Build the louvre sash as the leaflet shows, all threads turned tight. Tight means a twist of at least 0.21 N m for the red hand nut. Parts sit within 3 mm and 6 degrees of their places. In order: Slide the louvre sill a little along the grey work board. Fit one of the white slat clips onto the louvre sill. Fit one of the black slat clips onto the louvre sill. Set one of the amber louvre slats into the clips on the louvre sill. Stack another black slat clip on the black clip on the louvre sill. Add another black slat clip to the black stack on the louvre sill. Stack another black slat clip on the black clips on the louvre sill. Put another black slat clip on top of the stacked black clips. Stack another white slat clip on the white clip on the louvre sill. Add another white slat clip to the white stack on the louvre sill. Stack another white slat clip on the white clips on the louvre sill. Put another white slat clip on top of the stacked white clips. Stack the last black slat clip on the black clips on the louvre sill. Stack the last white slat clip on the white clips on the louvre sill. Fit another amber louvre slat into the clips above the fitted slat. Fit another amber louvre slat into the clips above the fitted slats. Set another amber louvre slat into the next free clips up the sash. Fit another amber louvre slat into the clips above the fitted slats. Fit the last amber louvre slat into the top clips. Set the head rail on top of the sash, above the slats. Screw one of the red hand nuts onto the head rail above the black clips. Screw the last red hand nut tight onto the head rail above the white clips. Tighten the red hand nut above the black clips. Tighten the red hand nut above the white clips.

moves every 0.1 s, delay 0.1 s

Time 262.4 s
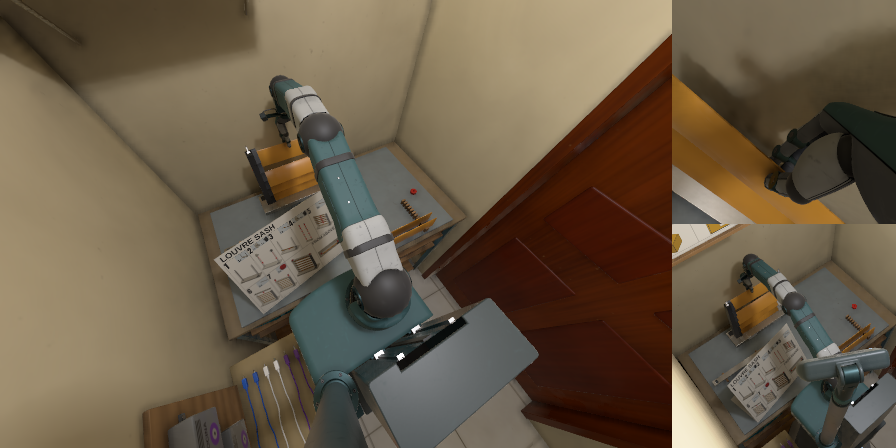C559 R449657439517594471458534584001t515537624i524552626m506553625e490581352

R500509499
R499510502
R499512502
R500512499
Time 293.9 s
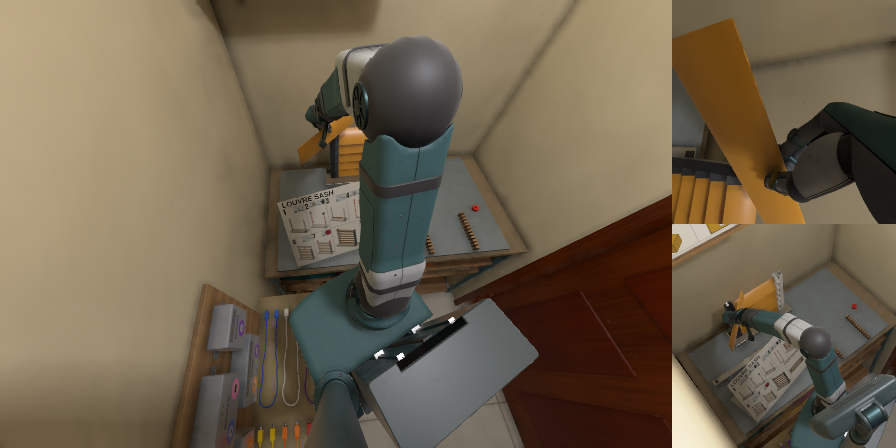C559 R490622416535582544422500562002t515537624i524554626m506554625e516532304

B502500491
B503500489
B503500488
B502500487
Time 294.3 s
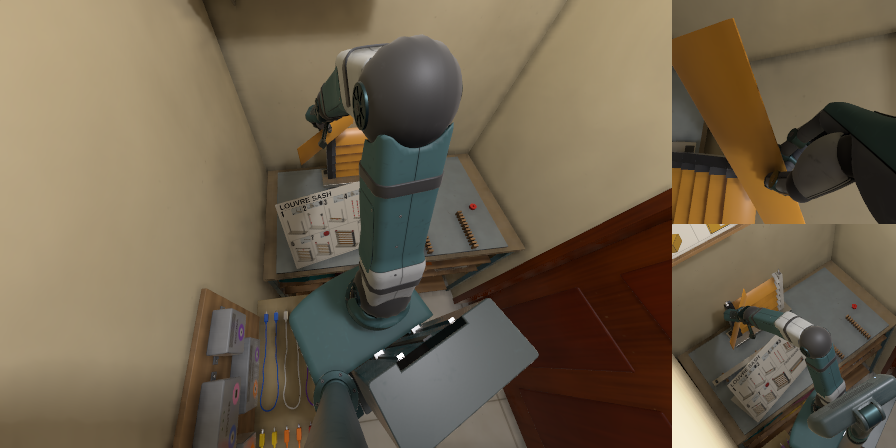C559 R490622416535582545422500562002t515537624i524554626m506554625e516532304

B502500486
B503500485
B504500484
B504500483
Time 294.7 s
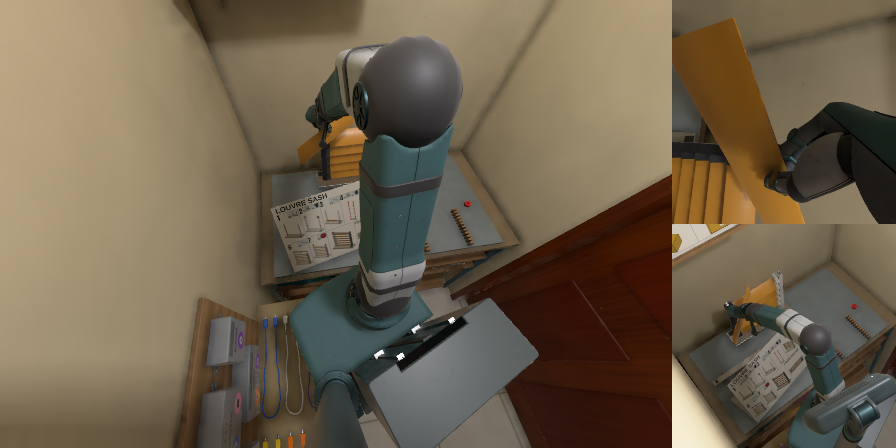C559 R490622416535582545422500562002t515537624i524554626m506554625e516532304

B504500482
B504500482
B504500482
B503500481
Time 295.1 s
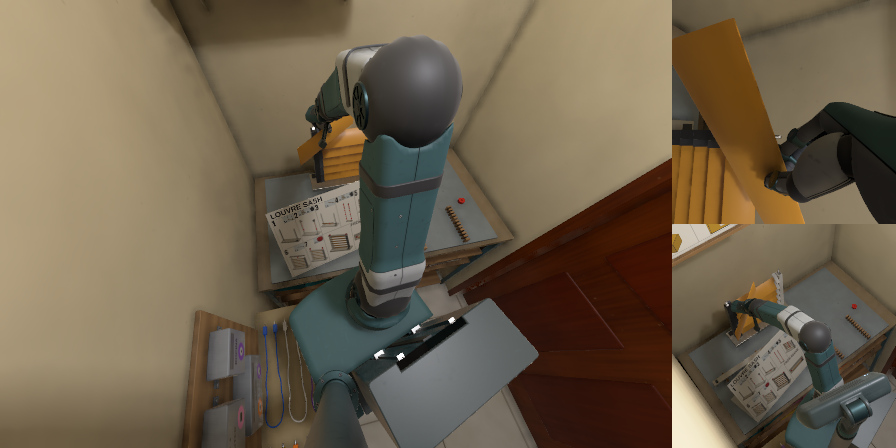C559 R490622416535582544422500562002t515537624i524554626m506554625e516532304

B504500481
B504500481
B504500482
B503500482
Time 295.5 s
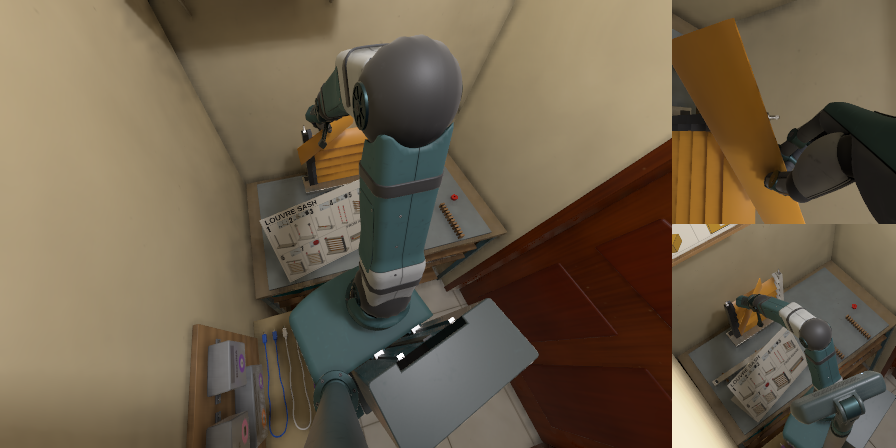C559 R490622416535582544422500562002t515537624i524554626m506554625e516532304

B504500483
B504500483
B504500484
R500500500 B503500484
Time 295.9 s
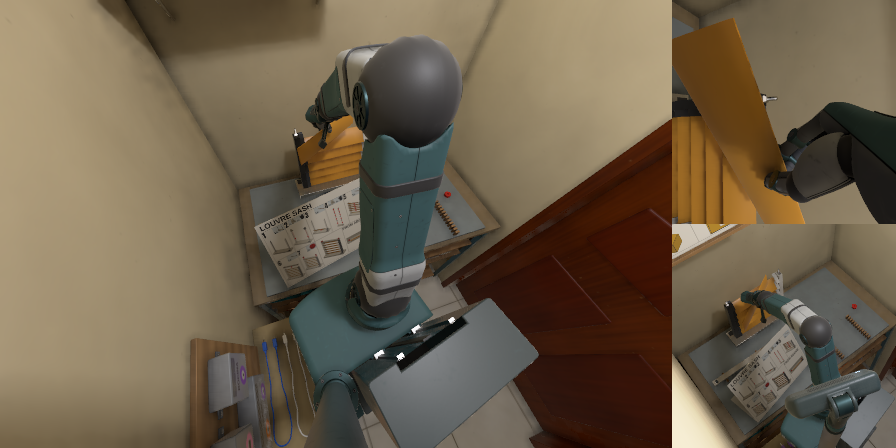C559 R490622416535582544422500562002t515537624i524554626m506554625e516532304

B503500485
B503500486
B503500488
B502500490
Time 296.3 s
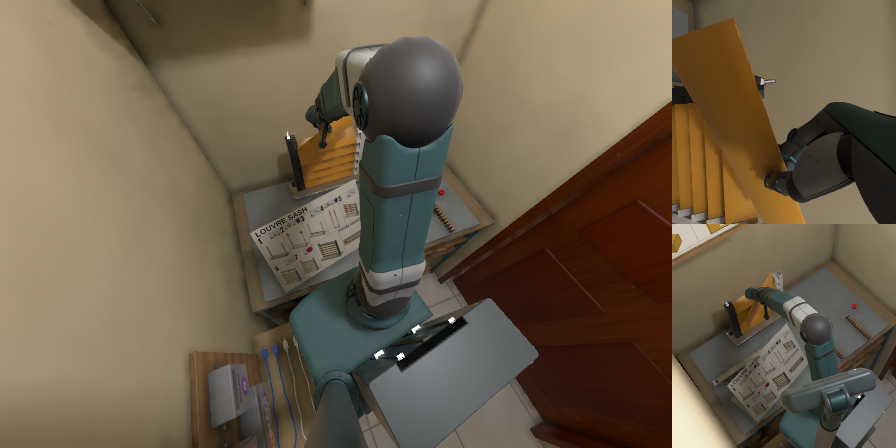C559 R490622416535582544422500562002t515537624i524554626m506554625e516532304

B502500491
B501500492
B501500493
B501500495
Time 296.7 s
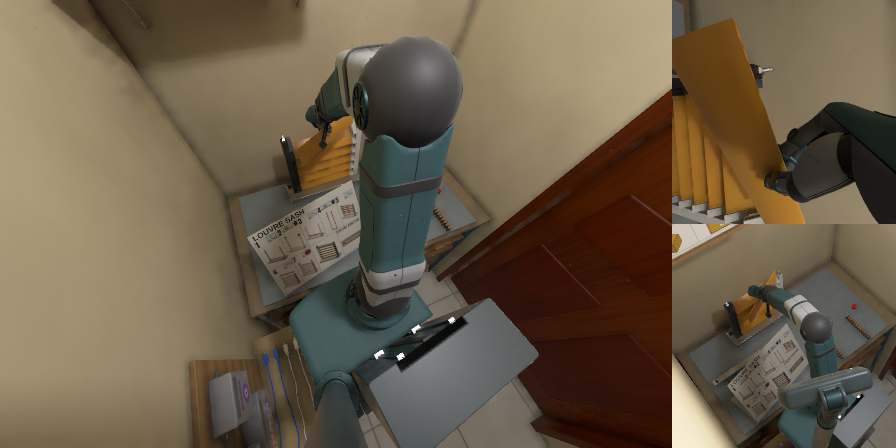C559 R490622416535582544422500562002t515537624i524554626m506554625e516532304

B501500497
hold
hold
hold
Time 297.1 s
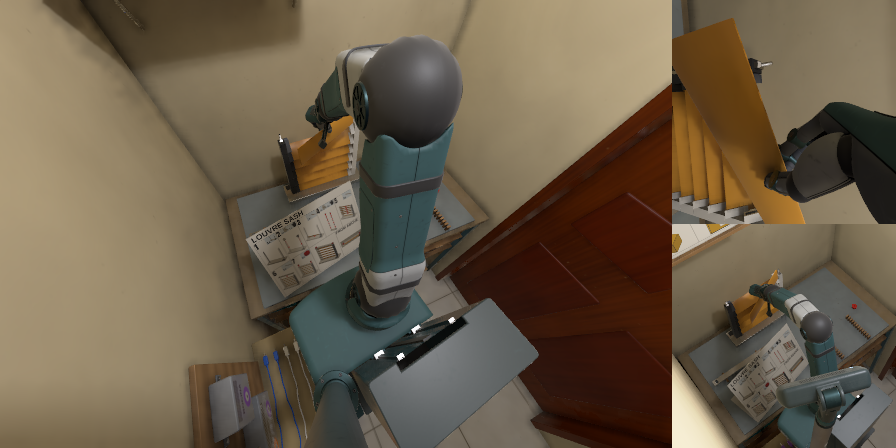C559 R490622416535582544422500562002t515537624i524554626m506554625e516532303

hold
hold
hold
hold
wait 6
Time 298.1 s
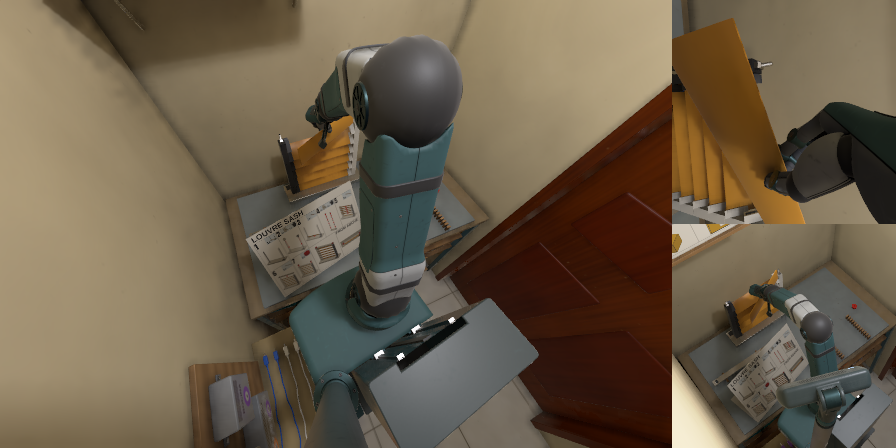C559 R490622416535582544422500562002t515537624i524554626m506554625e516532304

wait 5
R506506502499503502500
R513515504498507504500
R524529507496511506500
R533540509495515508500
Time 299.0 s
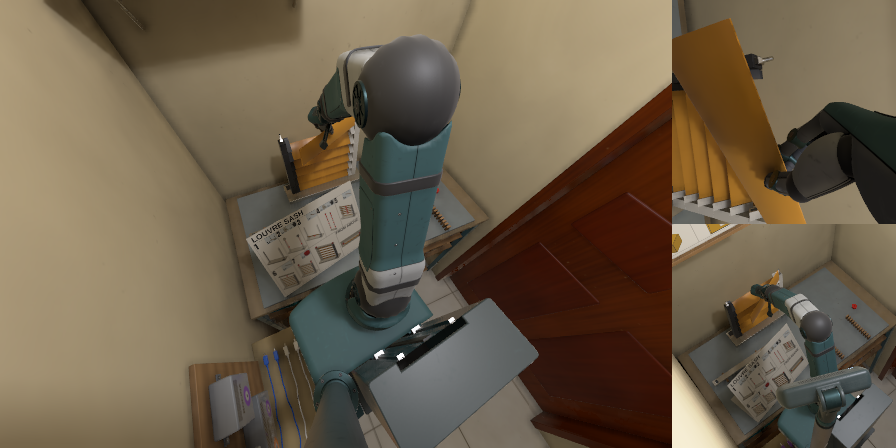C559 R493625417535584542424499566002t515537624i524554626m506554625e516533306

R539548511495519510500
R542551511495521511500
R544553511495521511500
R544553512495521511500
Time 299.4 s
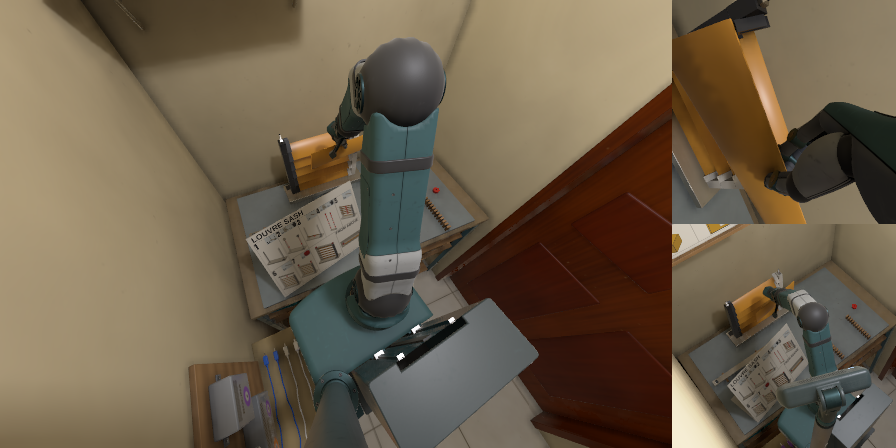C559 R507644420532591527444496583002t515537624i524554626m506554625e517538318

R544553512496521511500
R545553511496521511500
R545553510497521511500
R545553510497521511500
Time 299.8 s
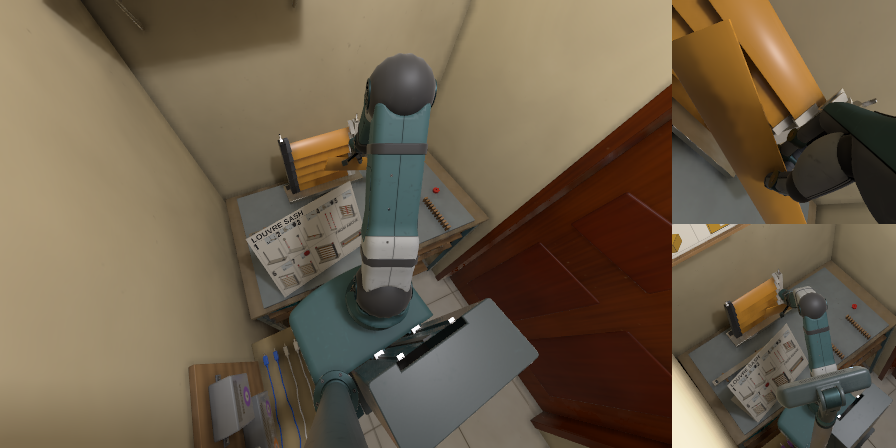C559 R524667424523597512472495596002t515537624i524553626m506554625e523549335

R543551510498520510500
R539547509498518509500
R527539506499513506500
R512531503500507504500
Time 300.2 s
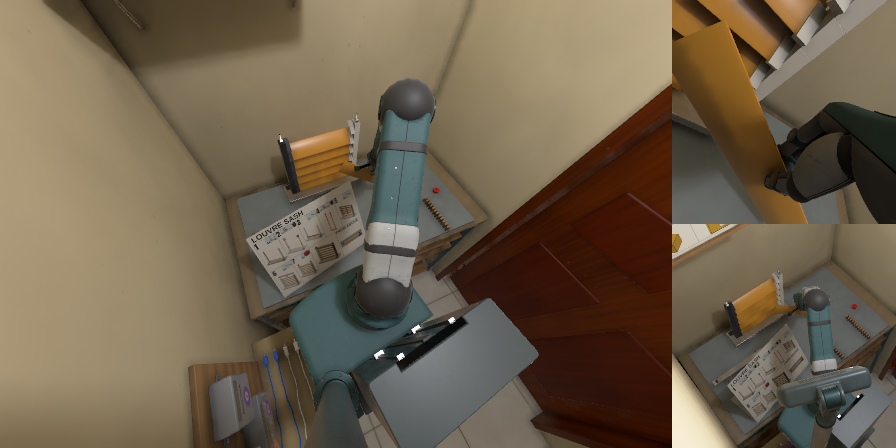C559 R540688428510599503501497600002t515537624i524553626m506554625e531564348

R495527500500501501500
R486527498500498500500
R488529499
R494530499
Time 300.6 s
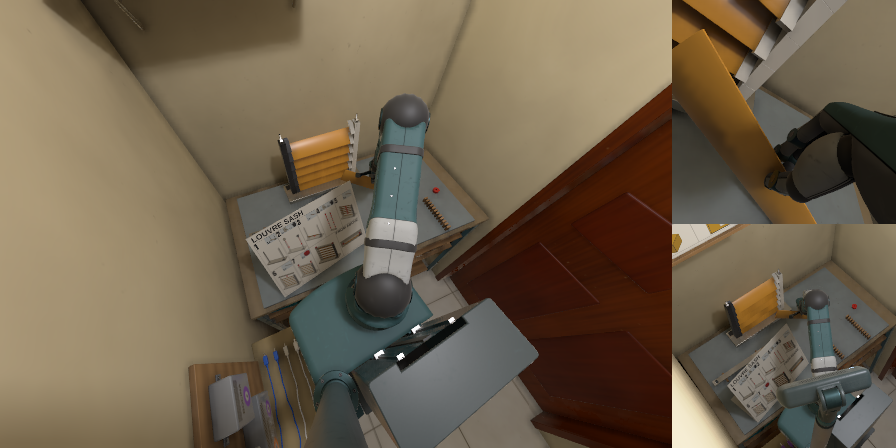C559 R541701429507600501506498600002t515537624i524553626m506554625e533573354

R498525499
R499517500
R500508500
hold
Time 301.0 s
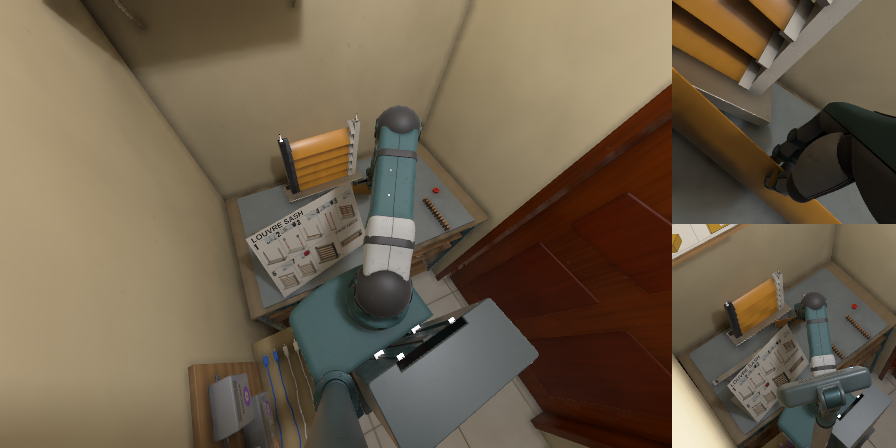C559 R539711428507600502505498600002t515537624i524553626m506554625e532581357

hold
R496486502500499500500t501507498i499495498
R492470505499498500500m500497499
R485454510498496500500t501508498
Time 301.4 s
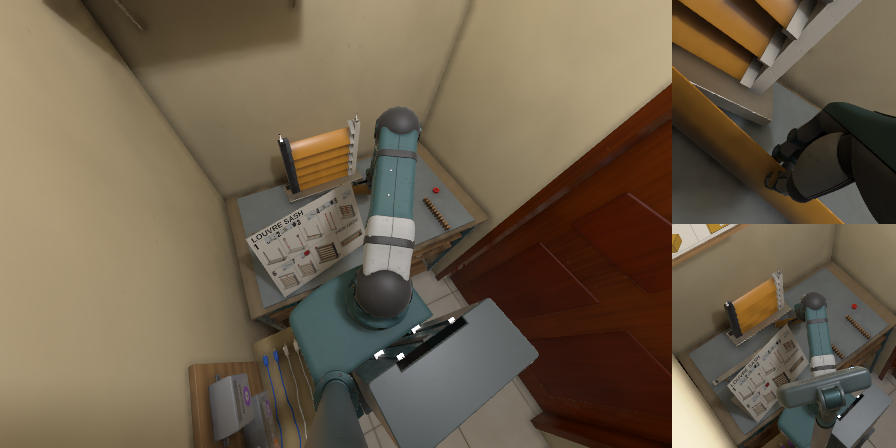C559 R539710428507600502505498600002t515537624i524553626m506554625e532580357

R478446513497495500500
R472440515497494500500m500496498
R471439513497494500500i499495498
R469438510498493499500
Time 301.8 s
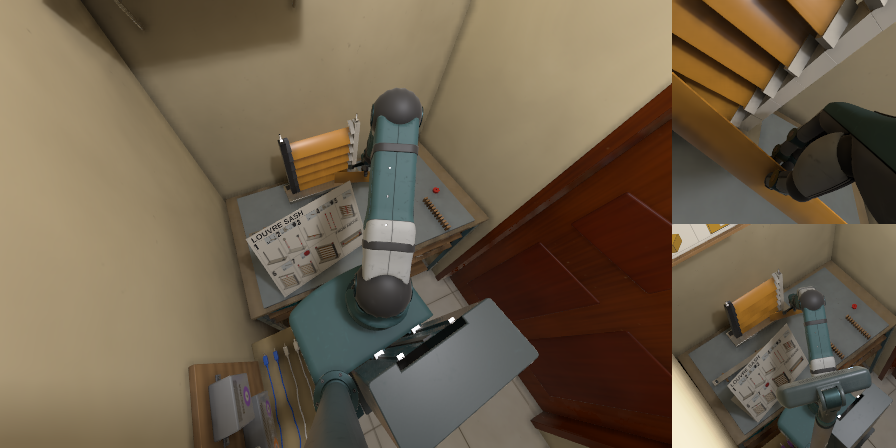C559 R529686434507600499497501600001t515538625i524553626m507554626e526563348

R468439508499493499500
R467439507500492499500
R466439506501492499500
R465440505501492498500
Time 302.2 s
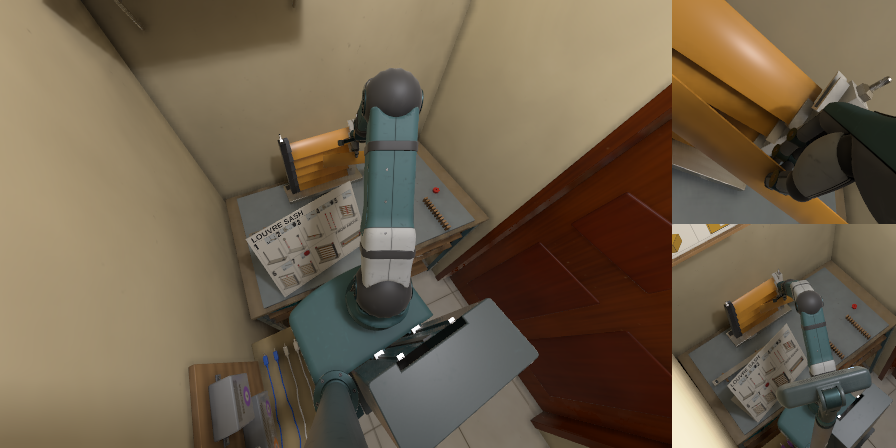C559 R518664437509600498488503599001t515537625i524552625m507554626e522555341

R465440505502491498500
R463442506502491498500
R461444509502491499500
R458448514501492499500
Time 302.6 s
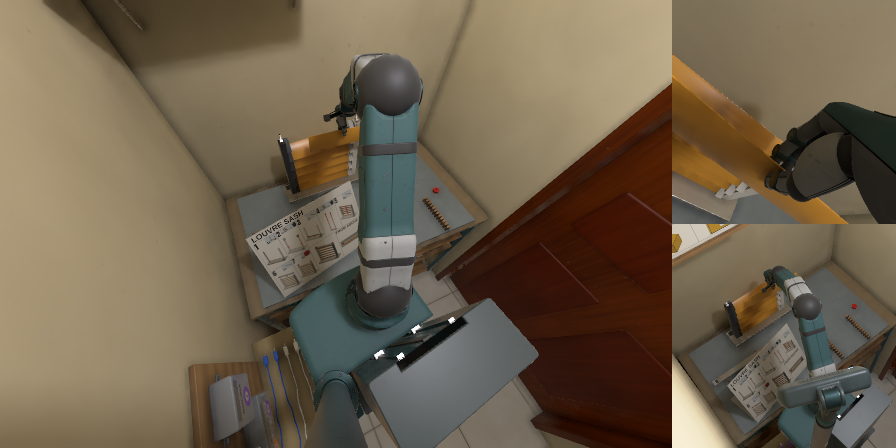C559 R504639439511599502475500597001t515537625i524552625m507554626e517547332

R454455519501492500500
R452470526501493500500
R454485530499494500500
R466502527492497499500
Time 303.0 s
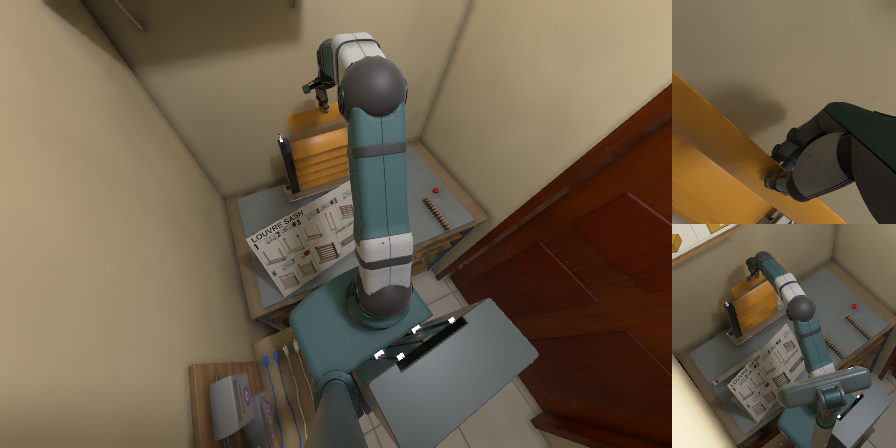C559 R486621447512599505464499593001t515537625i524552625m507554626e511549334

R480513520485499497500t502508497
R491518512483500496500
R497516506485500497500
R500509501491500498500
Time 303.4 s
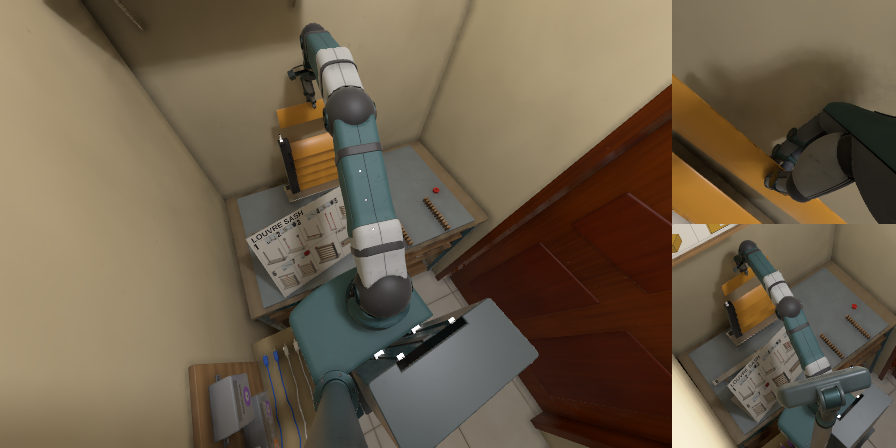C559 R476625455515598488462517591001t515537624i524552625m507554625e505569350

hold
hold
hold
hold
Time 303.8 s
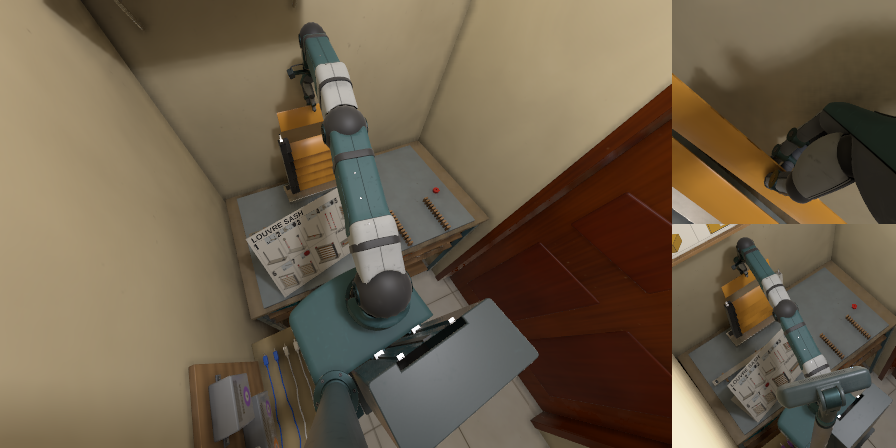C559 R476627455517596480462525589001t515537624i524552625m507554625e503579355

hold
hold
R500499500
R500499501
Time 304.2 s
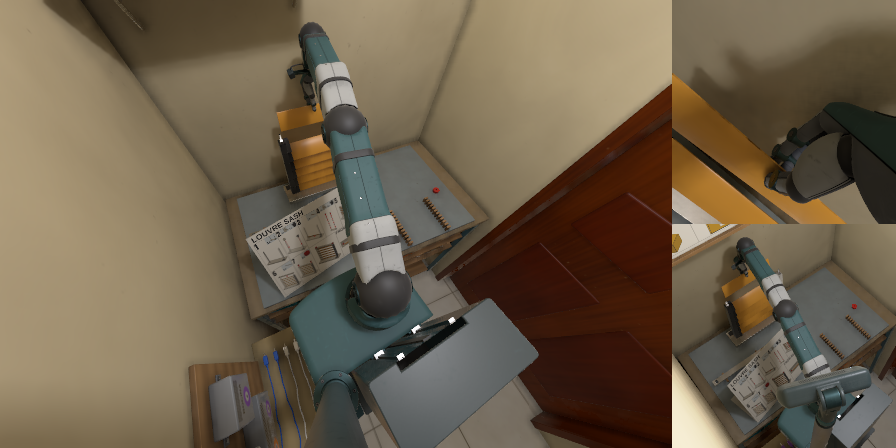C559 R476627455517597480462525589001t515537624i524552625m507554625e503579355

hold
hold
hold
R500492498507500502500
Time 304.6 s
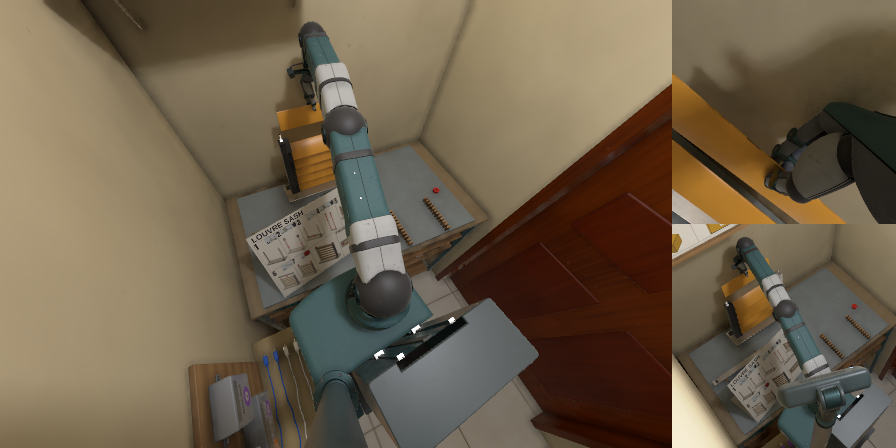C559 R476627455517597480462525589001t515537624i524552625m507554625e503580356

R499485497514500503500
R502480490516502505500
R507486483514505506500
R515498476508509507500
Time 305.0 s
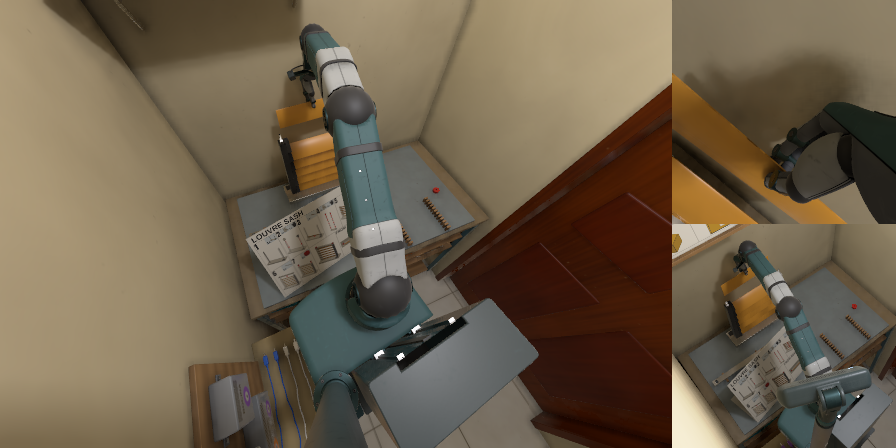C559 R476622454513599494462510592001t515537624i524552625m507554625e505563346

R524513467499514508500
R530530465493515507500
R534545470492513504500
R535555477494510502500
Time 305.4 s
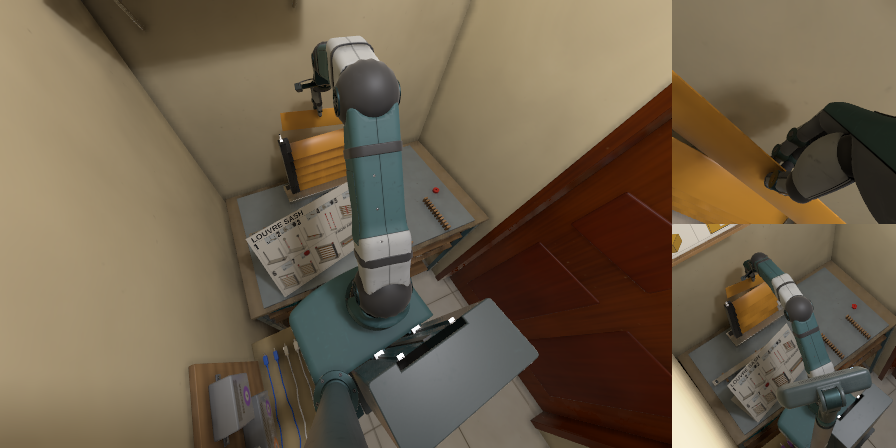C559 R484627442502600496478504598001t515537624i524552625m507554625e511549334

R535559483496507500500t503509498
R533561488497505499500
R532563492498504499500
R531564494500504499500
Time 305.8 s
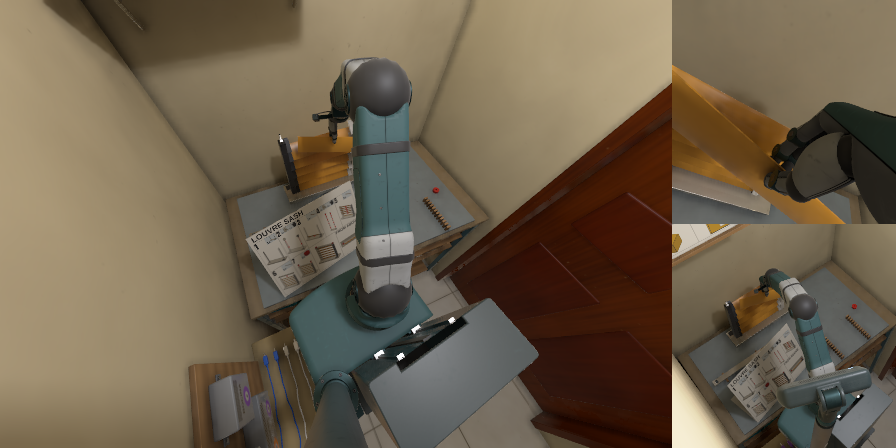C559 R500654434500599489490510599001t516537625i524553626m507554625e516552338

R531563494501504499500
R531563493502505499500
R532562492503505500500
R534561490505505499500
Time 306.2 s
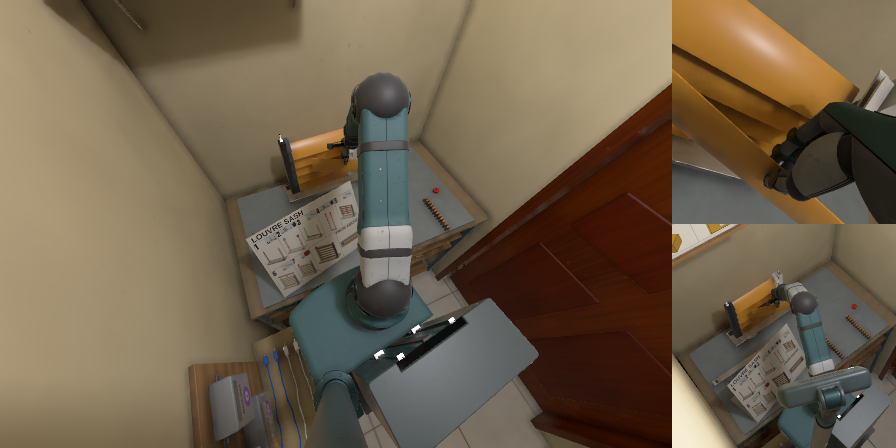C559 R512680431500600491497509600001t516538625i524553626m507554625e520563348

R534559487506505499500
R530552486506504499500
R523543489505503499500
R514532493504502499500
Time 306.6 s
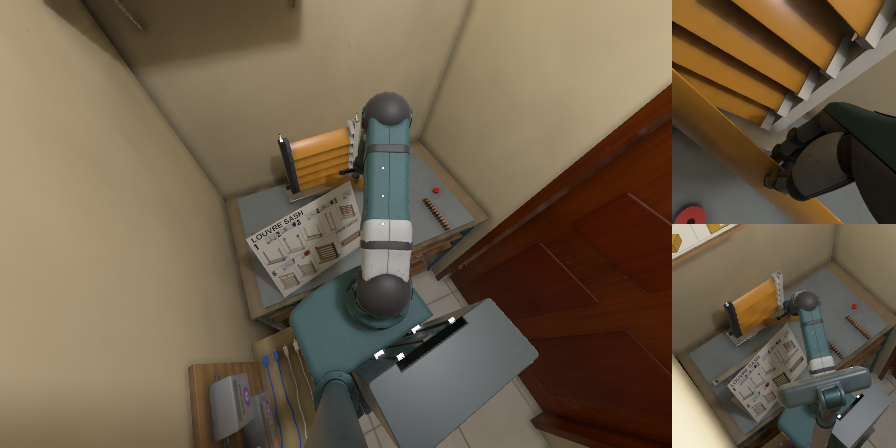C559 R523701427501600497503503600001t516538625i524553626m507554625e525572354

R507522497
R502513499
hold
hold
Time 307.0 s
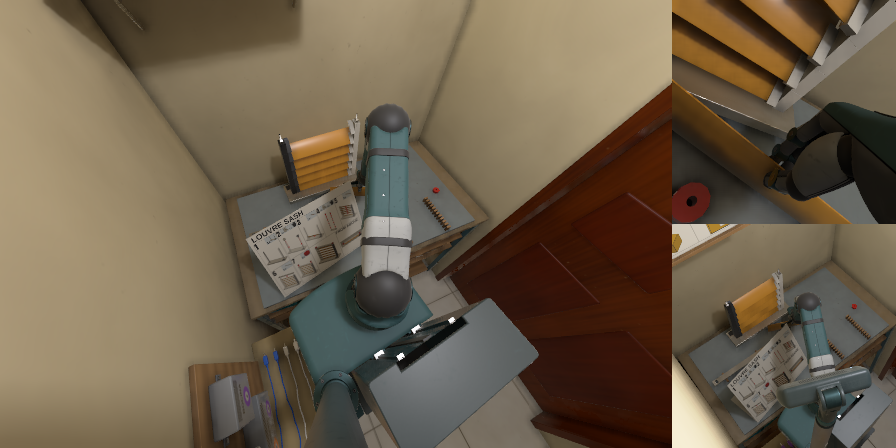C559 R527711426501600501504499600001t516538625i524553626m507554625e527580358

hold
R496488502499499500500
R491474504498498500500
R482459510496497500500
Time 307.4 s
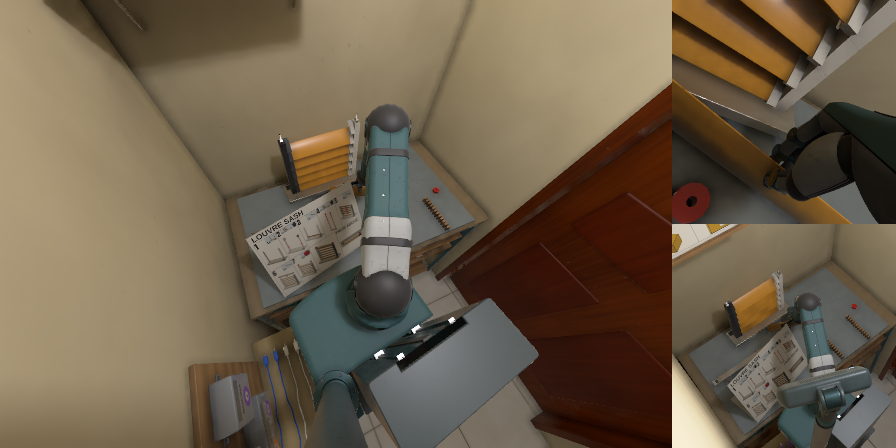C559 R526709426501600501504499600001t516537625i524553626m507554625e526576356

R474451513494495500500t501509497i498496499
R470444515494494500500
R469442513495494500500
R470441510496494499500
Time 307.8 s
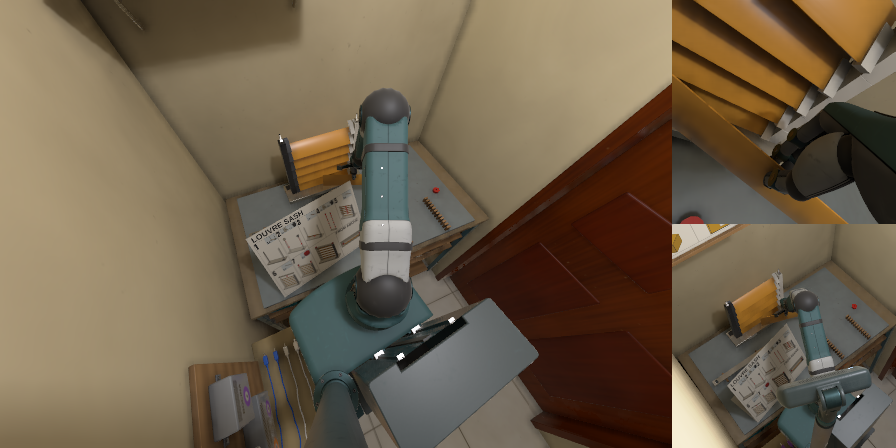C559 R518691430502600494498506600001t516538625i524553626m507554625e522567351

R471440506497494499500
R472439505499494499500
R473439505499494499500
R472439506499494499500
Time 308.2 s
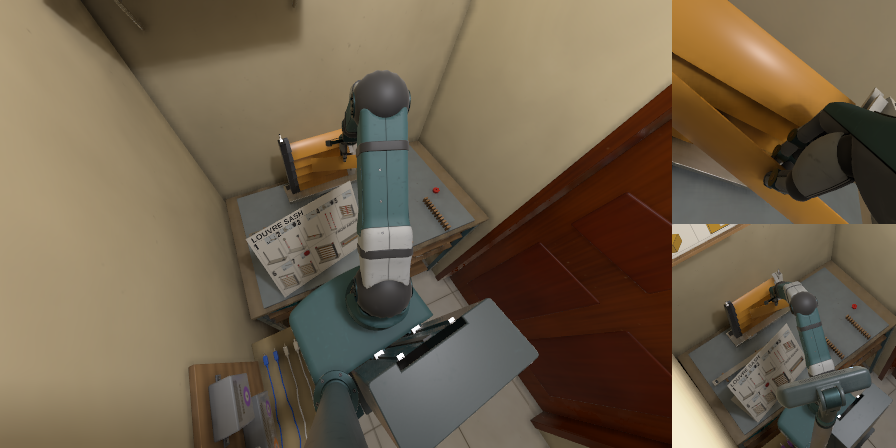C559 R506667433503600491489510599001t516538625i523554626m507554625e517556342

R471441506500494499500
R470442509501493499500
R468443512502493499500t500508497
R466447519503493499500
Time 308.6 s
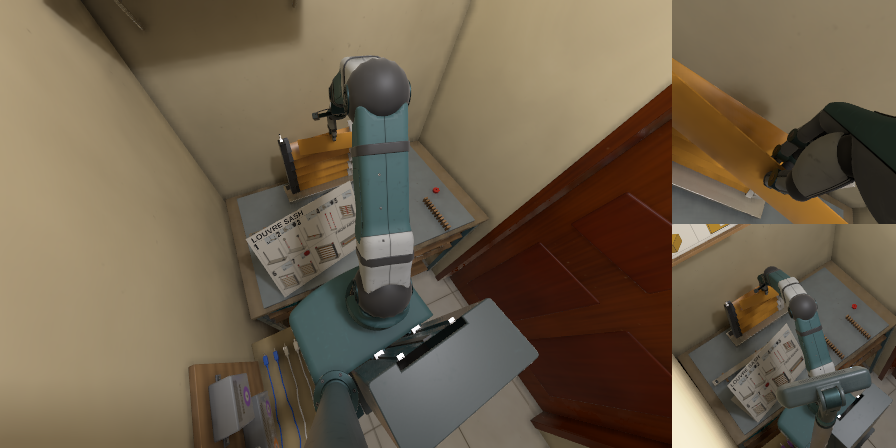C559 R495642436505599491480510597001t516538625i523554626m507554625e514549335

R465453526504492499500
R468465532504492498500
R473479535503493498500
R482496529496495497500
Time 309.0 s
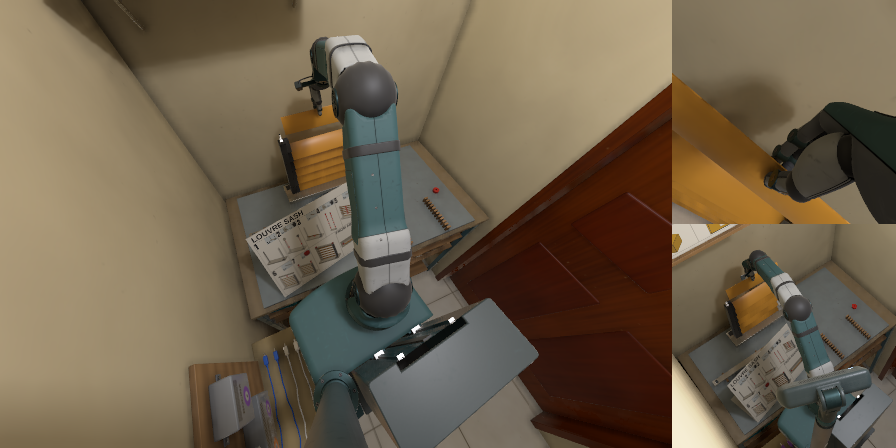C559 R482623446508600497469506595001t516538624i523553626m507554625e509552337

R490508519490497496500
R496514510487499496500
R499514505488500497500
R500509501492501498500
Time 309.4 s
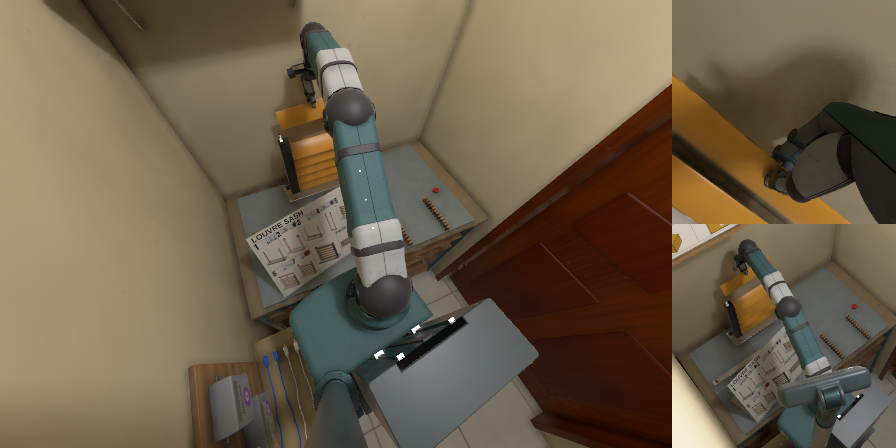C559 R477624454513598486465518592001t516538624i523553626m507554625e505570350

R501503500
R501499499
hold
hold
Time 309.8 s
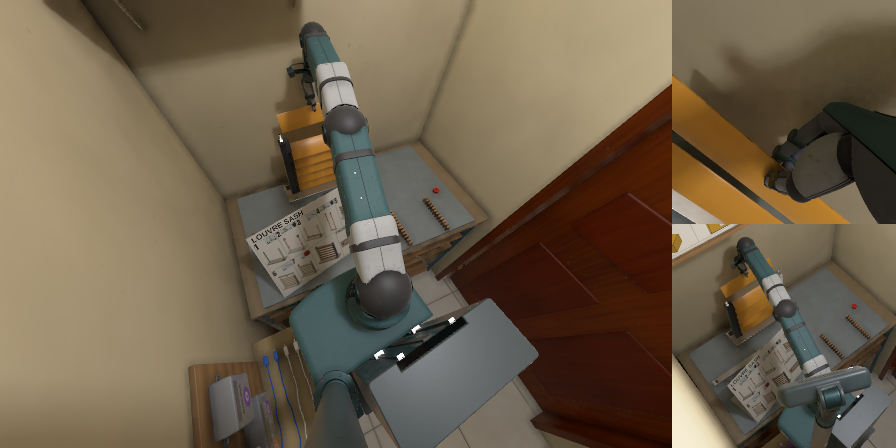C559 R477627455515597479466525590001t516538624i523553626m507554625e503579355

R500504497498498499500
R500508494496496498500
R501510494496497498500
R501509496497499499500t499509497m499497499
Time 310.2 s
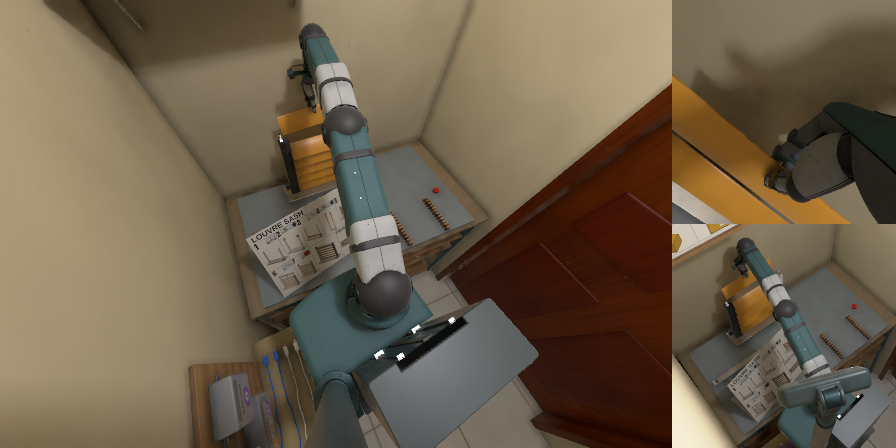C559 R477628453517596476464528589001t516538624i523553626m507554625e503580356

R502509497498500499500
R501508498
R501508498499500500500
R501508497499500500500
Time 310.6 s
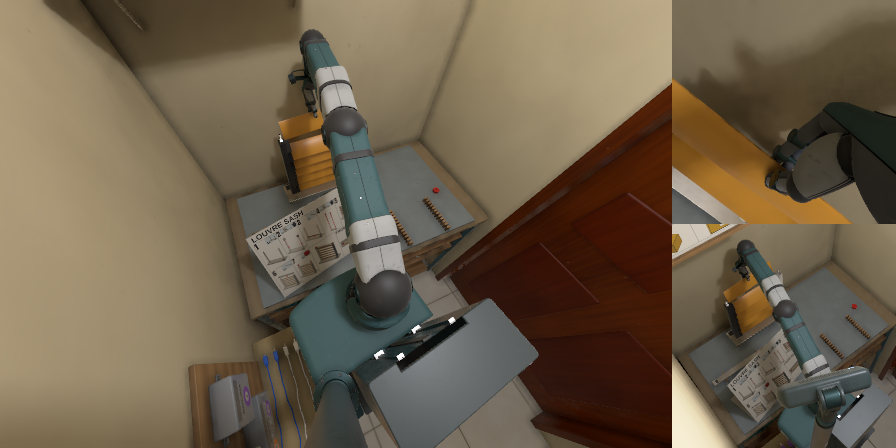C559 R477632452518595474463531588001t515538624i523553626m506555626e503581356

R501509498499500500500
R501510500
R501512501
R501513499
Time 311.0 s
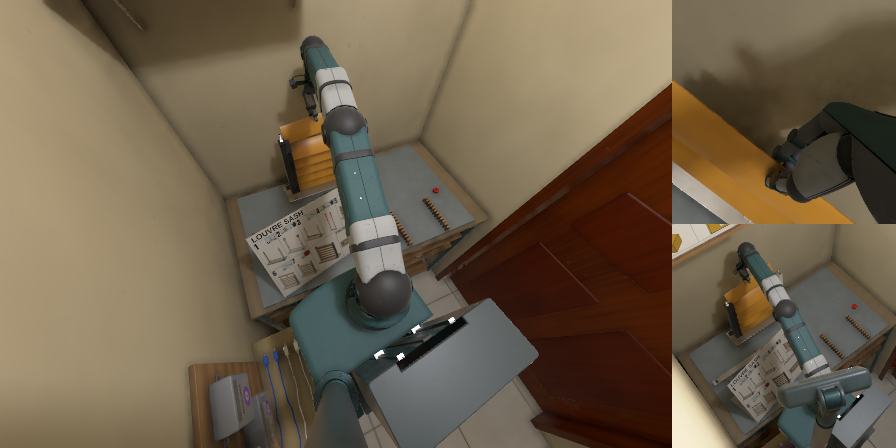C559 R478636451518594473463532587001t515538624i523553626m506554626e503580356

R503512496
R504512494
R505513492
R504513492
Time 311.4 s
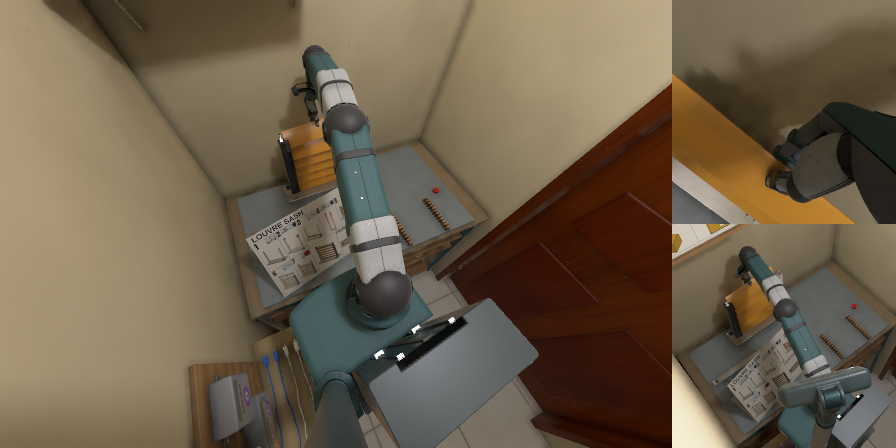C559 R479641450518594473463533587001t515538624i523554626m506555626e504577355

R502507495
R501503498
hold
Rt501507498i499494498m500495498
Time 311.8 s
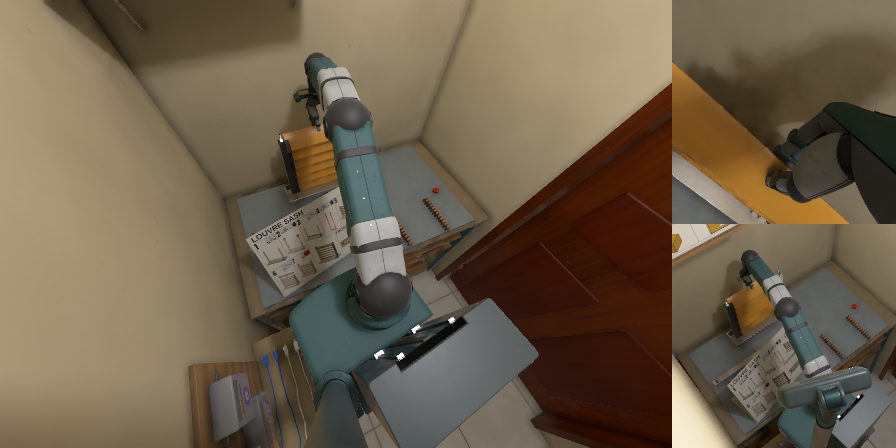C559 R480644448518594473463532587001t515539624i523554626m506555626e505574353

R500500500500500500500
hold
hold
hold
R500500500
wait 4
Rt500503499i499497499m500498499
Rt500499500i500501500m500501500
Rt500498500i500503500m500503500
Rt500496500i500504500m500504500
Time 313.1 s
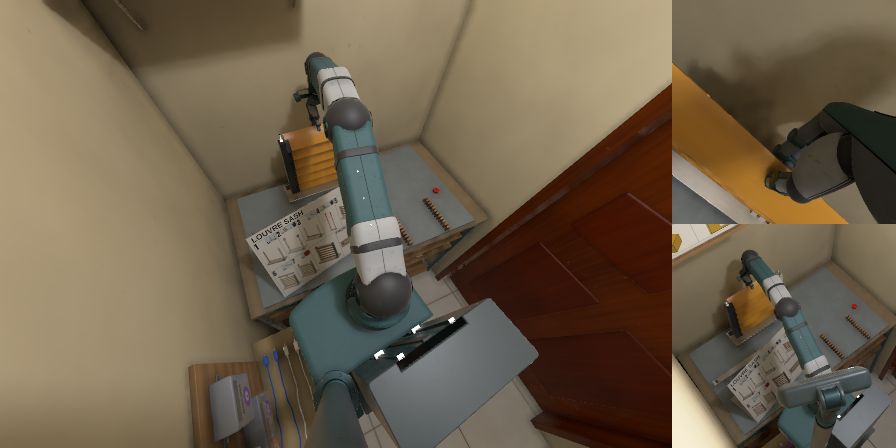C559 R480644448518594473463532587003t515537624i524555626m507556626e505574353

Rt500492500i500512500m500508499
Rt500493500i500507499m500506499
Rt500497500i500504499
hold
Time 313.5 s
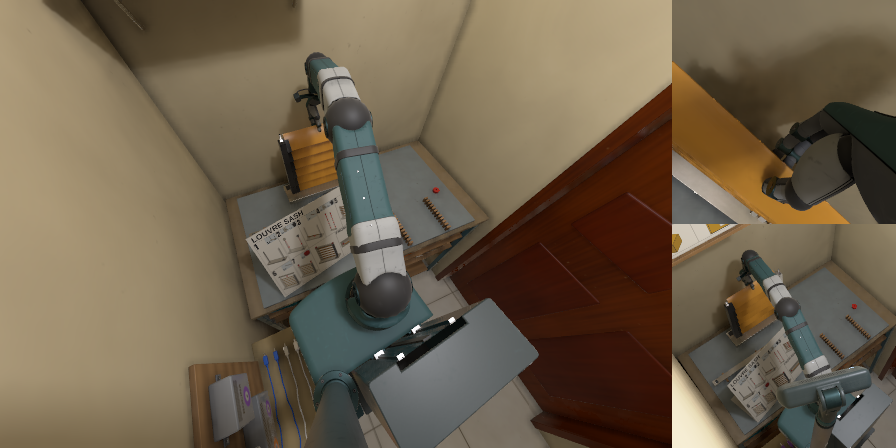C559 R480644448518594473463532587018t515530624i524563626m507563625e505574353

R498494504500499500500i500499500m500499500
R494485511500498499500t500499500i500501500m500501500
R492478507498492497500t500487500i500513500m500513500
R492475495497483494500t500486500i500514500m500515500
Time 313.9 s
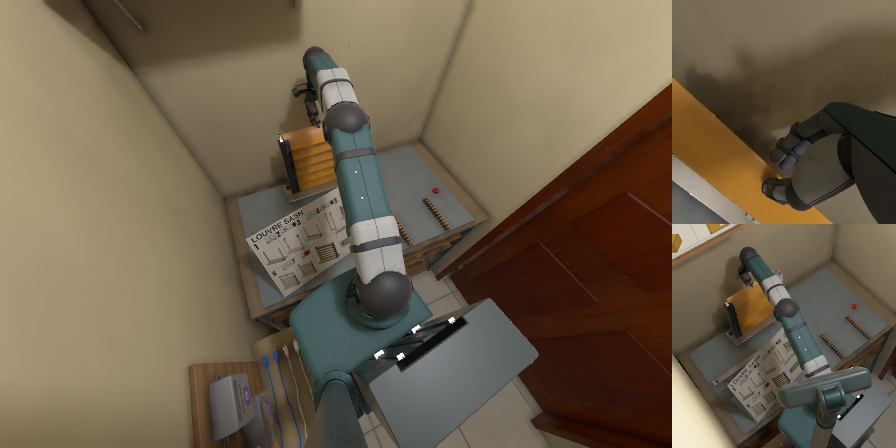C559 R478640451520594473462533586019t515530624i524563625m507563625e504577355

R492475481496474492500i500512500
R492478470494467490500
R492490464493463490500
R493503461492461490500
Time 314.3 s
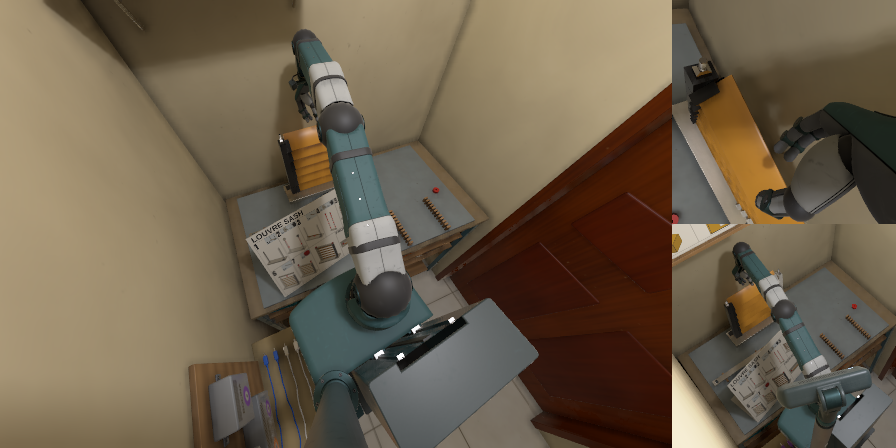C559 R476631442540589479436544563045t515517624i524577625m507578625e501577354

R492515460490461491500
R491523461490462492500
R490531463489462493500
R489534464488462495500
